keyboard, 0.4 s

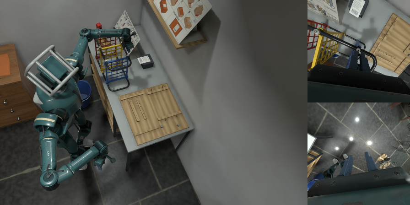R -121 1488 376, -1 96 -27, -28 -26 -93, 36. L -6 1455 1315, 12 99 9, 60 0 -80, 8. Base. Camera 1854, 12 86 50, 99 -14 0

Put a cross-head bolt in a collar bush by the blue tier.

L> a1 f1 s1 x8
